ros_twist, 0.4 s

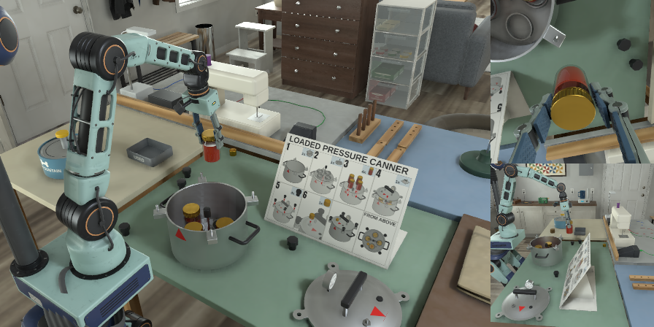R 533 31 1020, 18 1 -98, -3 100 0, 57. Base. Camera -410 -775 1692, 69 49 -53, 56 -83 -4

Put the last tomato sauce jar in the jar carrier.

twist: {linear: {x: -0.160, y: -0.154, z: 0.032}, angular: {x: 0.01, y: 0.01, z: -0.05}}
gripper: {position: 0.046}
cmd_vel: {linear: {x: 0.000, y: 0.000}, angular: {z: 0.000}}
